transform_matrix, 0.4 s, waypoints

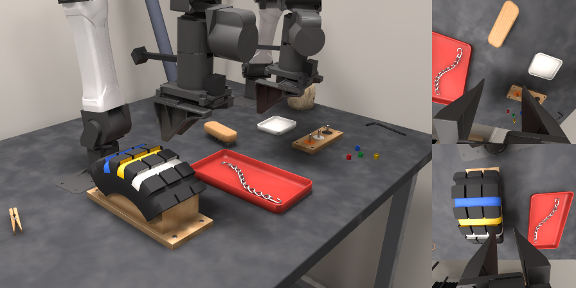R 247 -305 935, -1 -3 -100, -3 100 -3, 35. L 270 -9 910, -6 3 -100, -4 100 3, 75. Camera 717 -854 1238, -52 75 -41, 82 58 2
right matrix: -0.999 -0.034 -0.012 0.247 -0.033 0.999 -0.027 -0.305 0.013 -0.027 -1.000 0.935; gripper: 0.035
left matrix: -0.997 -0.041 -0.058 0.270 -0.043 0.999 0.030 -0.009 0.057 0.033 -0.998 0.910; gripper: 0.075

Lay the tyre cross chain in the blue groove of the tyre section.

right matrix: -1.000 0.014 0.011 0.358 0.014 0.999 -0.031 -0.218 -0.011 -0.031 -0.999 0.878; gripper: 0.032
